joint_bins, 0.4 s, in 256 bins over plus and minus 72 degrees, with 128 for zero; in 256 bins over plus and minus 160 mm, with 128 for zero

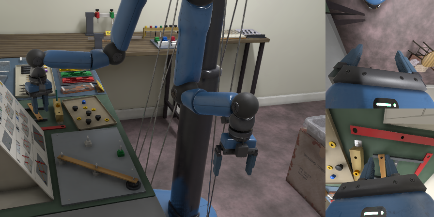R joints 4 11 86 0 -97 77, 503 -244 864, 0 1 -100, 99 16 0, 33. L joints 90 -10 123 0 -113 -20, 80 498 938, 0 0 -100, -94 34 0, 94. Torso joints 770. Base. Camera 754 1192 1604, -45 -77 -45, -88 47 7

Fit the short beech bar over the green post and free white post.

138 132 120 127 132 125 90 128 128 128 128 128 128 255 128 128 128 128
